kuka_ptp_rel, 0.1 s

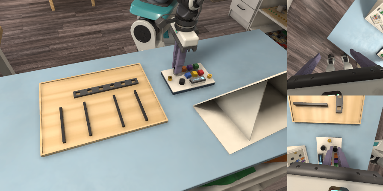R joints 106 0 125 128 98 53 18, 230 -461 49, 0 0 -100, -60 80 0, 20. L joints 99 12 -87 88 99 -95 77, 441 0 234, 0 0 -100, 0 -100 0, 128. Torso joints 390. Base. Camera 342 -1037 552, -25 60 -76, 91 41 3

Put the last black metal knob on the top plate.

R: PTP_REL {A1 0.03, A2 0.22, A3 0.31, A4 -0.08, A5 0.23, A6 -0.34, A7 2.60}
R: GRIP(0.0)
